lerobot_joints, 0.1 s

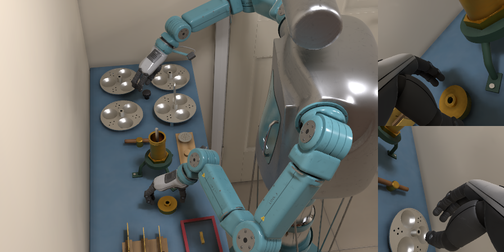R joints 41 66 -53 104 71 -33 -25, 506 -302 152, 34 -5 -94, 61 77 18, 28, tips 15 25 124, 24 68 125, 6 68 125. L joints 32 27 -65 109 3 -81 68, 416 93 39, 1 0 -100, -100 -1 -1, 74, tips 15 -2 124, 24 -91 125, 7 -91 125. Torso joints 418. Base. Camera 344 1093 1386, 0 -70 -72, -100 0 0
{"right_j1.pos": 41.1, "right_j2.pos": 66.1, "right_j3.pos": -53.1, "right_j4.pos": 103.7, "right_j5.pos": 70.9, "right_j6.pos": -32.8, "right_j7.pos": -24.9, "right_grip.pos": 29, "right_thumb_x.pos": 15.1, "right_thumb_y.pos": 25.2, "right_thumb_z.pos": 124.2, "right_index_x.pos": 23.6, "right_index_y.pos": 68.3, "right_index_z.pos": 125.3, "right_middle_x.pos": 6.1, "right_middle_y.pos": 67.8, "right_middle_z.pos": 125.2, "left_j1.pos": 31.5, "left_j2.pos": 27.2, "left_j3.pos": -65.1, "left_j4.pos": 109.3, "left_j5.pos": 2.7, "left_j6.pos": -81.3, "left_j7.pos": 67.8, "left_grip.pos": 77, "left_thumb_x.pos": 15.3, "left_thumb_y.pos": -2.1, "left_thumb_z.pos": 124.3, "left_index_x.pos": 23.8, "left_index_y.pos": -91.1, "left_index_z.pos": 125.5, "left_middle_x.pos": 6.8, "left_middle_y.pos": -91.2, "left_middle_z.pos": 125.3, "t1.pos": 418.3, "forward.pos": 0.0, "left.pos": 0.0, "turn_left.pos": 0.0}

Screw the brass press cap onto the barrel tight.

{"right_j1.pos": 41.1, "right_j2.pos": 66.2, "right_j3.pos": -53.1, "right_j4.pos": 103.8, "right_j5.pos": 70.9, "right_j6.pos": -32.9, "right_j7.pos": -24.9, "right_grip.pos": 29, "right_thumb_x.pos": 14.7, "right_thumb_y.pos": 25.8, "right_thumb_z.pos": 124.2, "right_index_x.pos": 23.5, "right_index_y.pos": 68.8, "right_index_z.pos": 125.3, "right_middle_x.pos": 6.0, "right_middle_y.pos": 67.9, "right_middle_z.pos": 125.2, "left_j1.pos": 30.6, "left_j2.pos": 26.7, "left_j3.pos": -66.1, "left_j4.pos": 105.6, "left_j5.pos": 1.4, "left_j6.pos": -77.9, "left_j7.pos": 68.5, "left_grip.pos": 77, "left_thumb_x.pos": 15.6, "left_thumb_y.pos": -2.1, "left_thumb_z.pos": 124.3, "left_index_x.pos": 23.8, "left_index_y.pos": -91.4, "left_index_z.pos": 125.5, "left_middle_x.pos": 6.9, "left_middle_y.pos": -91.4, "left_middle_z.pos": 125.3, "t1.pos": 417.8, "forward.pos": 0.1, "left.pos": 0.0, "turn_left.pos": 0.0}
